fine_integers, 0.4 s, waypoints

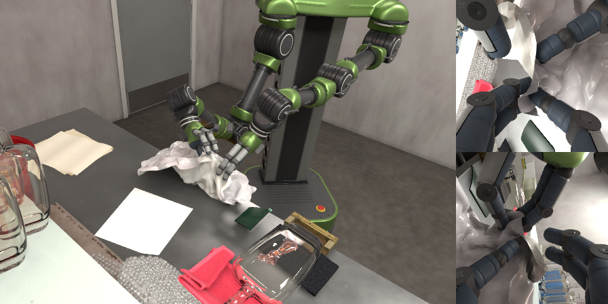R 579 -493 879, 93 36 -5, 7 -3 100, 27, tips 0 -23 145, 12 21 147, -12 22 147. L 617 -457 847, 49 -65 -57, -62 20 -76, 0, tips 0 5 146, 12 -4 147, -12 -5 147. Camera 1350 -570 1403, -83 13 -55, 11 99 7
57911,-49322,87949,10842,15063,14789,2694,0,-2266,14544,1151,2121,14655,-1151,2155,14651,61676,-45682,84650,-13232,23350,-13869,0,0,487,14606,1152,-405,14740,-1152,-502,14678

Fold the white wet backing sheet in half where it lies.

56192,-49992,88145,10700,14855,14947,3912,0,-3061,14541,1151,3015,14655,-1151,2990,14645,61674,-45685,84649,-13230,23349,-13869,0,0,-1450,13521,1152,1205,13905,-1151,899,13954
